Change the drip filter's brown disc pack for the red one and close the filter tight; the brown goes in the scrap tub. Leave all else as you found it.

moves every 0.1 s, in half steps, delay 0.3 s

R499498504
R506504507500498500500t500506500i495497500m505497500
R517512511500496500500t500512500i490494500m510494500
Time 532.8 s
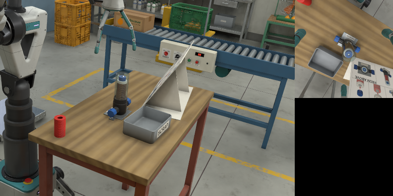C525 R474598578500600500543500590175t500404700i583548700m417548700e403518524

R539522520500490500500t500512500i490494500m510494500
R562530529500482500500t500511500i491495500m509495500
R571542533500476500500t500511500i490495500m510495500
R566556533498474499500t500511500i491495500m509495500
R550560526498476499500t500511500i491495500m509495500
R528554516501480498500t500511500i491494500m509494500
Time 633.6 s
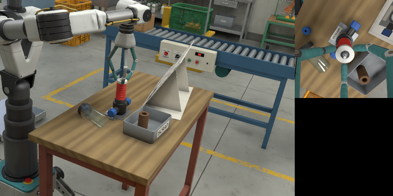C525 R488633585500600500594500467050t500470699i528516699m472517699e435566513

R415480507e470480468
R396526508
R389558507
R394584507
R403600506
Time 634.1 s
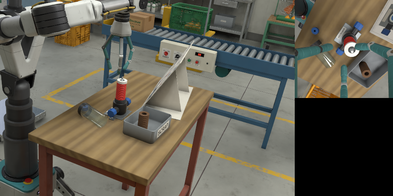C525 R479624585500600500594500467055t500466699i529517699m470517699e431561509

R413612506499500502500
R424618506e499554476
R439622506e503556482
R455620506e506560485
R471602503e507556492
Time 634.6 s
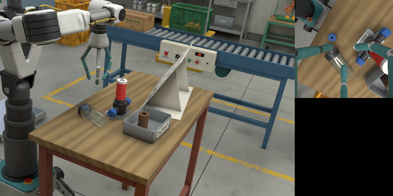C525 R458643586501600500594499467055t500466699i529517699m470517699e428570502

R484578502e506542496
R493544501
R497520503m499500501
hold
hold
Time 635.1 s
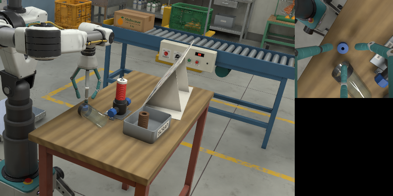C525 R451665586500600500594500467054t500466699i529517699m472516699e430579501

Rm498502501
hold
R499502502
R499506502
R499510502
R499512502
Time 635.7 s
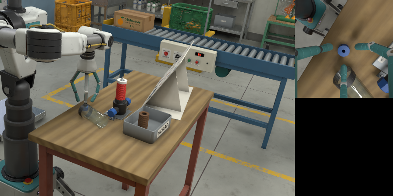C525 R451667586500600500594500467055t500466699i529517699m471517700e430580501

R499512502m499502500
R499498502500500500500
hold
hold
Rm498501500
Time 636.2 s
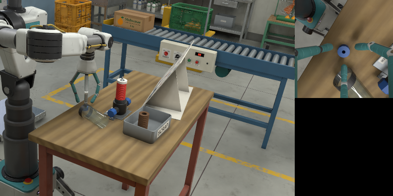C525 R451668586500600499594499467054t500466699i529517699m471517700e431580502

hold
hold
R499496502m499500500
R499492502
Rm500499500
Rm501499500
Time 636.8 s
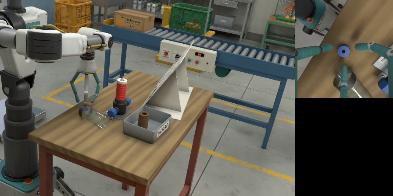C525 R451667586500600500594500467056t500466699i529517699m470518700e430580501

hold
hold
hold
hold
R499500502
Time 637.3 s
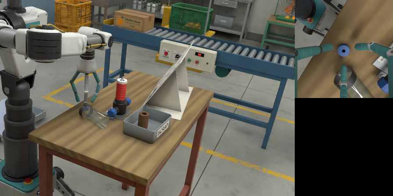C525 R451667586500600500594500467055t500466699i529517699m470517700e430580501

R497504501
R497508501
R497510503
R499510504
R499512502
R499514502m500502500
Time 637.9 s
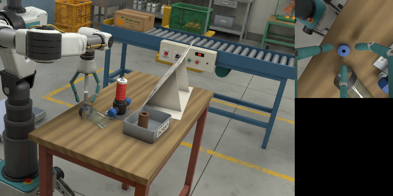C525 R450668585500600500594500467055t500466699i529517699m470516700e430580501

R499512502
R499512502
R499510502m500501500
R499512502
R499512502
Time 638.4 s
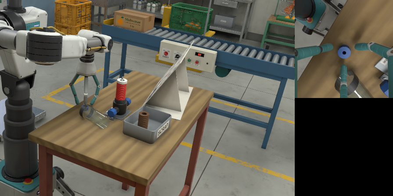C525 R450670585500600500594500467054t500466699i529517699m471517700e431582501

R499510504
hold
hold
R499500502
Rm499501500
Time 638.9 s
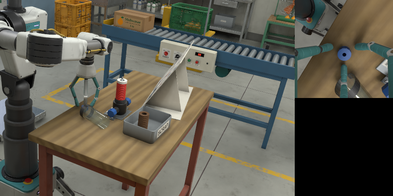C525 R450673586500600500594500467055t500466699i529517699m471517700e431583501

hold
Rt500501500i499500500m501500500
Rt500505500i496498500m504497500
hold
Rt500505500i496497500m504497500
Rt500505500i496497500m504497500
Ri496498500m504498500
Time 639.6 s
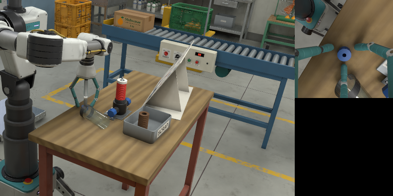C525 R450673585500600500594500467047t500470699i526516699m474515700e431584501

Rt500504500i496498500m504498500
Rt500504500i496498500m504498500
Rt500504500i496498500m504498500
Rt500504500i496498500m504498500
Rt500504500i496498500m504498500
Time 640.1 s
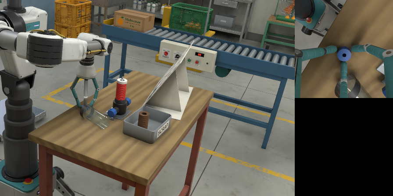C525 R450673585500600500594500467033t500477699i520512699m480512699e431584501

Rt500504500i496498500m504497500
Rt500502499i497498499m503498499
Rt500507497i490494496m510494496
Rt500513495i483490493m517490493
Rt500515495i481489492m519489492
Rt500514496i482489493
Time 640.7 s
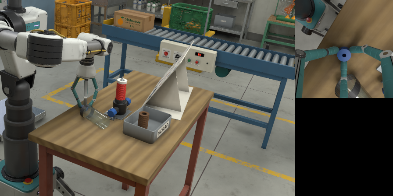C525 R450673585500600500594500467025t500481699i517510699m483509700e431584501

R499486504500498500500
R499468502500496500500
R506440502500490500500
R512412503500484500500
R523392503500478500500
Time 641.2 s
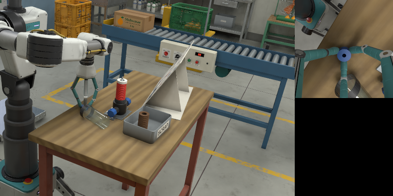C525 R450670585500600500595500468023t500482698i516509699m484509699e431583501

R536382502500474500500e486444499
R549382500500472500500e491446507
R560386500500472500500e497452512
R571392500500472500500e501460518
R580398500500470500500
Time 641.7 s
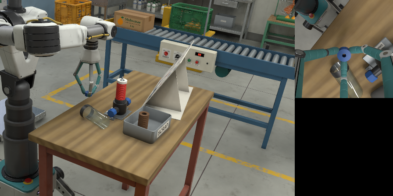C525 R456651585500600500598500482023t500482698i516509699m484509699e429573501

R589408499500470500500
R595414499498470499500
R600432497498472499500
R600450499498472499500
R580480500500474500500
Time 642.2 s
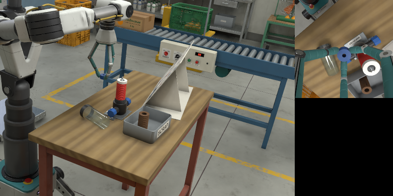C525 R475629585500600500600500506023t500482698i516509699m484509699e431565507

R554504500501478498500
R528516500499486497500
hold
hold
hold
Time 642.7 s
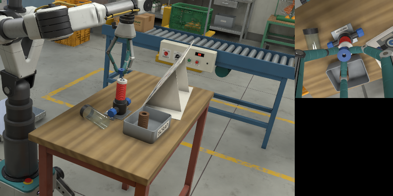C525 R488626584499600500598500521023t500482698i516509699m484509699e435566514

hold
R499500502
R499504502
R499508504
R499510504
R499510504
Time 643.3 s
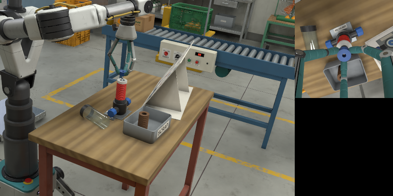C525 R489627584500600500598500522023t500482698i516509699m484509699e436566514

R499512504
R499512502
R499512502
R499510502
R499512504
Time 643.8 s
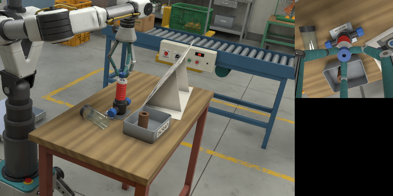C525 R489630584500600500598500522023t500482698i516509699m484509699e436568513

R499510504
hold
R499498502
Rt500513496i481490493
hold
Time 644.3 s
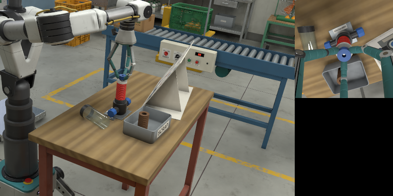C525 R489632584500600500598500522023t500482698i516509699m484509699e436569513

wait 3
R499500504500502500500t500515496i478489492m520488492
R499500504500504500500t500517495i477488491m522487491
R499498502500510500500i476487490m523486490
R499498502500520500500t500517494
R499498502500540500500
R499500504500560500500
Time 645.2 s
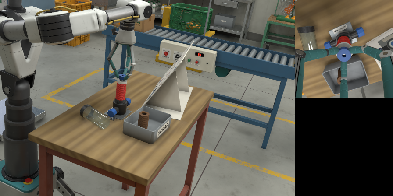C525 R489631584500600500598500520023t500482699i516509699m485509699e436569513

R499500504500586500500
R499500504500608500500
R499500502500626500500e493478501
R499498502500636500500
R499498502500642500500
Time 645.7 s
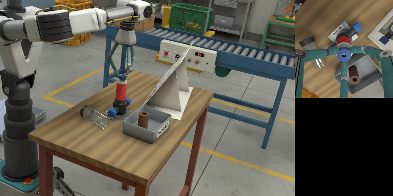C525 R489631584500600500596500473023t500483698i516509699m485509699e436567513

R499500502500644500500
R499500502500644500500
R499498502500644500500
R499498502500644500500e490470504
R499500502500644500500
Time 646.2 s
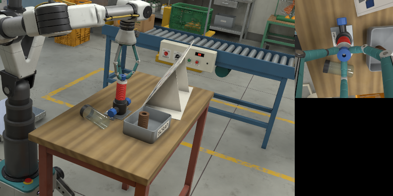C525 R489632584500600500529500404023t500482698i516509699m485509699e434562514

R499498502500644500500i475489490m522486491
R499500502500644500500
R499498502500646500500
R499500502500646500500e489468511
R499498504500644500500
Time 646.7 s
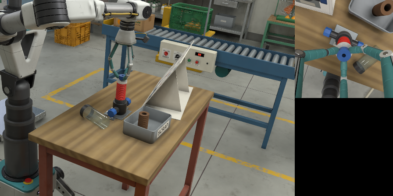C525 R489632584500600500433500426023t500482698i516509699m484509699e432556515

R497498501500644500500
R497498501500644500500i477487490
R499498502500644500500e490464520
R499498504500644500500
R499498504500644500500
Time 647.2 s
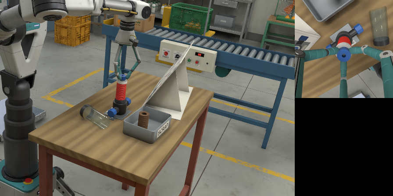C525 R489632584500600500402500520023t500482698i515510698m484508699e430549518

R499498502500646500500
R499498502500642500500e487462527
R499498502500628500500
R499498504500608500500
R499498502500582500500
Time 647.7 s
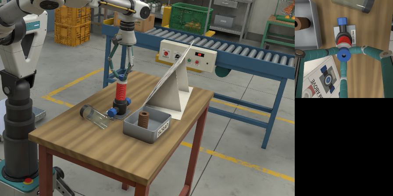C525 R489632584500600500468500595023t500482698i515509698m484509699e427541522

R499498502500556500500
R499498502500532500500
hold
hold
hold
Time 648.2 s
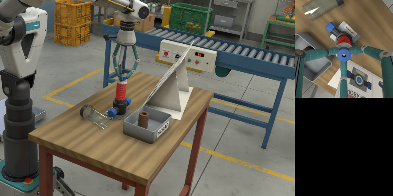C525 R489632584500600500524500597023t500482698i516509698m484509699e425536526

Rt500517495m524486490
hold
Rt500508498i488493496m512493496
R499498504500498500500t500500499i499500500m500500501
R499498504500490500500t500499500i501500500m499500500
R499500504500480500500t500499500i501501500m499501500
R499500502500458500500t500498500i501501500m499501499
R499498502500432500500t500498500i502501500m498501500
R499498502500406500500t500498500m498501500
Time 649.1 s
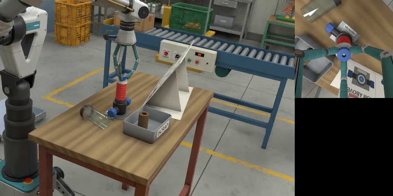C525 R489632584500600500523500597027t500480698i517510699m482510700e425536525

R499498504500386500500t500499500
R499498504498374499500t500499500i501500500m498501500e514534480
R499498504498370499500t500498500i502501500m498501500
R499498502498368499500t500498501
R499498504500368500500m499501500
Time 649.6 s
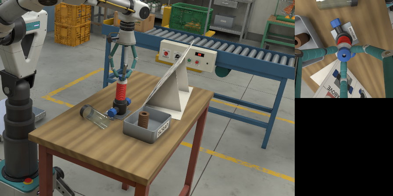C525 R489632584500600501466499594032t500478699i519511699m480511699e427542521

R499500502500368500500
R499500504500368500500
R499498504498366499500e512532487
R499498502498366499500
R499498502500366500500
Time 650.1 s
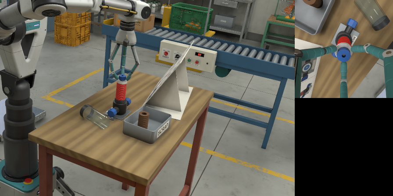C525 R489632584500600500404500527036t500476699i521512699m478512699e430550517

R499498502500368500500
R499498502500368500500e508528490
R499498504500368500500
R499498504500368500500
R499498504500368500500
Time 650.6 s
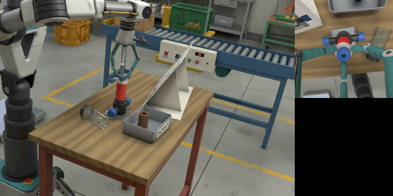C525 R489632584500600500423500437036t500476700i521512699m478512699e432556515

R499498502500366500500
R499498504500366500500
R499498504500366500500e505522493
R499500504500368500500
R499498502500368500500
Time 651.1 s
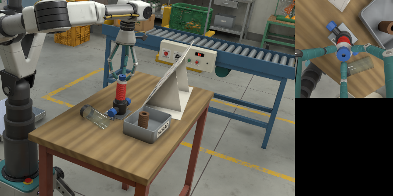C525 R489632584500600500507500400036t500476700i521512699m478512699e434562514

R499500504500368500500
R499498504500372500500
R499498504500382500500
R499498504500400500500
R499498502500424500500
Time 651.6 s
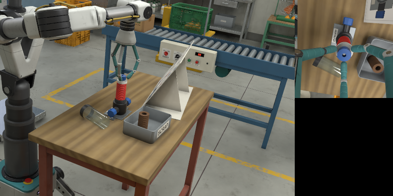C525 R489632584500600500585500448036t500476700i521512699m478512699e435567513

R499498502500450500500
R499498502500474500500
hold
hold
hold
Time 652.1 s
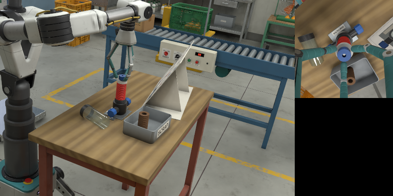C525 R489632584500600500600500506036t500476700i521512699m478512699e436569513

R499498504
Rt500503500i499499500m502499500
Rt500505500i497498500m504498500
R499498504498504499500t500505500m504498500
R499498504498510499500t500505500i497498500m504498500
R499498504500520500500t500505500i497498500m504498500e498492499
R499498502500540500500t500500499i496498500m500499500
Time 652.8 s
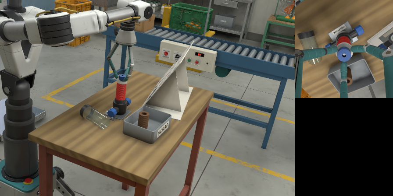C525 R489632584500600500600500508029t500480700i519511699m482511699e436569513

R499500502500560500500t500505498i495497499m506496498
R499500502500586500500t500513496i486493495m514491495
R499500502500608500500t500515495i482492493m517490493
R501498503500626500500m516490494
R501498503500636500500t500515495i480491493m518489493e493478501
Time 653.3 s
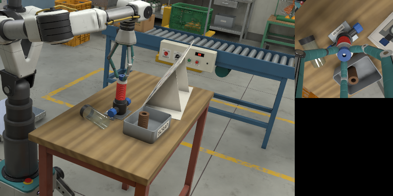C525 R489632584500600500598500483026t500481699i518509700m483510699e436567513

R501498503498640499500t500517495i478490492m520488492
R499498502498642499500t500519493i476489490m523487490
R499498502498644499500
R500498500500644500500t500519494m523488491e490474503
R500498500500644500500i475489490
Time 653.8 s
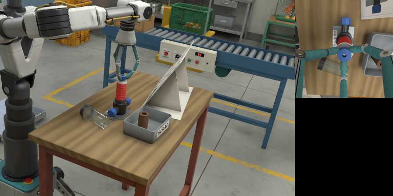C525 R489632584500600500546500411024t500483699i517509699m484509699e434563514

R500498500500644500500
R500498500500644500500
R498498499498644499500e488466508
R498498499498644499500
R496498500498644499500
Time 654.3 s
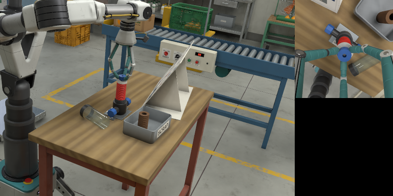C525 R489632585500600500448500415023t500483699i517509699m484508699e433558515

R496498500500644500500t500518494i477488491m525489491
R496498500500644500500
R496498500500642500500e489464517
R496498500499642502500
R495498502500644500500
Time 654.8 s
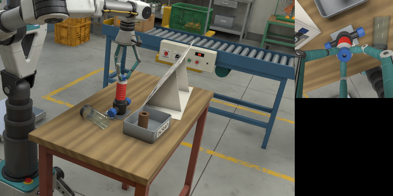C525 R489632584501600500400501501023t500483699i517509699m484508699e430550517

R497498503500644500500
R497498503500644500500e486460525
R497498503500640500500
R496498505500626500500
R496498505500608500500
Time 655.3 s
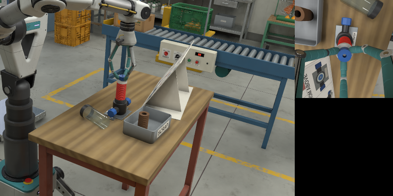C525 R489632584501600500450500586023t500483699i517509699m484509699e427542521

R496498505502582501500i476488490m525489490
R498496506500558500500
R499498504500532500500
hold
hold
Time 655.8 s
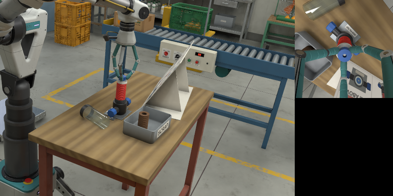C525 R489632584500600500527500596023t500483699i517509699m484509699e425536525

hold
hold
R498496506500498500500t500509498i487494496m513494496
R498496506500494500500t500501500i500500501m500500501
R498498506500486500500t500499500i501500500m499501500
R499498504500472500500t500499500i501501500m499501500
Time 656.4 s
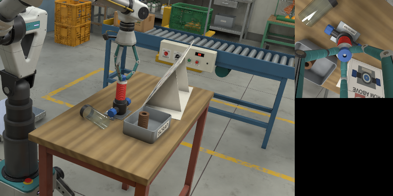C525 R489632584500600500536500593023t500483699i517509699m484509699e425535526

R499498504500444500500t500499499i502501499m499501499
R499498502500418500500t500498499m499501499
R499498502500392500500t500498500m498502500
R499498502500378500500t500498500e515536478
R499500504500368500500t500498500i501501500
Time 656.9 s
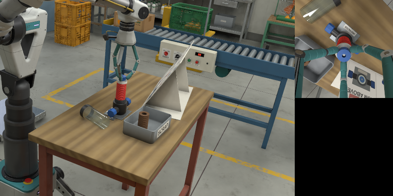C525 R489632584501600500516500599029t500480699i519511699m481510699e426538524

R499498504498366499500t500498501i501501501m499501500
R499498502498364499500t500498501
R499498502498364499500
R501498503500364500500t500499500
R499498502500364500500e511536483
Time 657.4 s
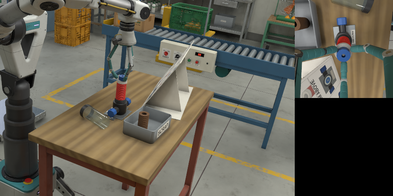C525 R489632584500600500433500574035t500476699i521512699m479512699e429546519

R499498502500364500500
R499498504500364500500
R499500504498364499500
R499498504500364500500
R499498502500364500500e507530488
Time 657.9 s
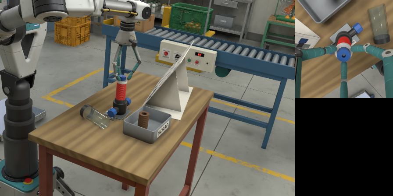C525 R489632584500600500401500486036t500475700i521512700m479513699e431553516

R499498504500364500500
R499498504500364500500
R499498504500364500500
R499498502500364500500
R499498502500364500500e508524497
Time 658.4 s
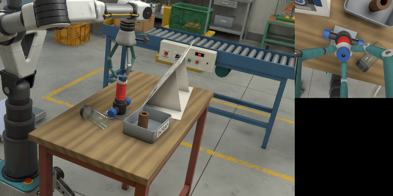C525 R489632584500600500456500410036t500475700i521512700m479513699e433559515

R499498504500364500500
R499498504501362498500
R499500504500362500500
R499500502500366500500
R499498502500374500500e503518499
